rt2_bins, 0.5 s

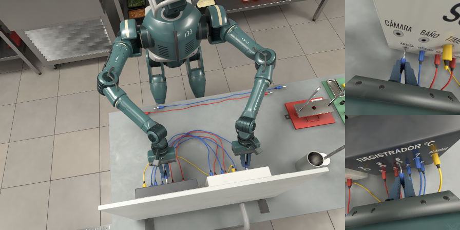R 699 -144 104, 56 0 -83, 1 -100 1, 12. L 698 218 48, 54 1 -84, 1 -100 -1, 12. Base. Camera 949 -76 1125, -46 0 -89, 15 99 -7

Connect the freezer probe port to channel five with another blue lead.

0 154 128 128 128 126 128 255 156 128 129 128 128 128 255 127 128 128
